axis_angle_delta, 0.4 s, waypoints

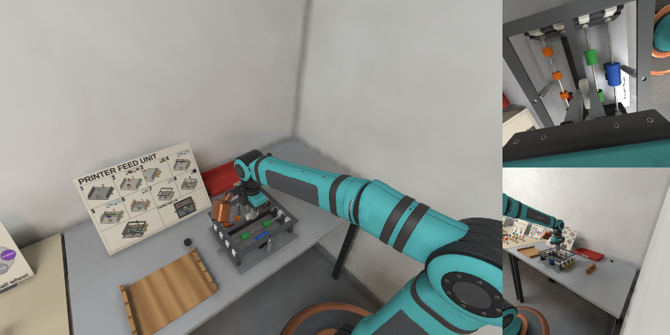R 529 -88 112, 0 0 -100, -96 27 0, 13. Camera 143 375 793, 51 -61 -61, -78 -63 -1

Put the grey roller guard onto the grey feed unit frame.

position: -0.1 -0.1 -0.2; gripper: 0.0
